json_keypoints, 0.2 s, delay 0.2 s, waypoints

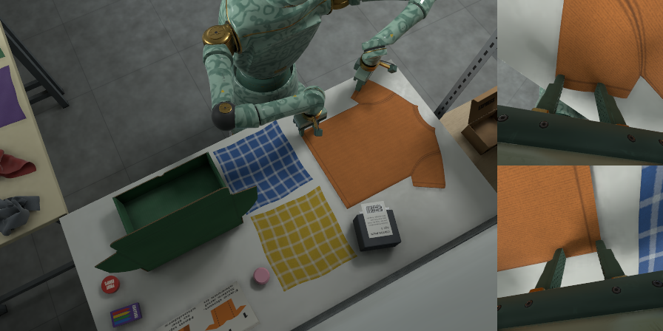R 503 -70 815, 2 0 -100, 0 -100 0, 46. L 426 212 814, 0 0 -100, 49 -87 0, 46. Base. Camera 1055 -525 2210, -35 13 -93, 45 89 -5
{"right": {"points": [500.8, -70.6, 934.9, 503.5, -37.5, 814.9, 503.5, -103.5, 814.9]}, "left": {"points": [425.8, 212.4, 934.4, 442.0, 183.5, 814.4, 409.3, 241.0, 814.3]}, "base": [0.0, 0.0, 0.000]}

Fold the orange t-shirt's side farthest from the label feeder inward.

{"right": {"points": [501.0, -67.7, 932.8, 504.7, -39.7, 812.7, 504.1, -97.7, 813.1]}, "left": {"points": [427.7, 211.1, 932.4, 441.7, 186.0, 812.3, 413.2, 236.7, 812.4]}, "base": [0.1, -0.1, -0.001]}
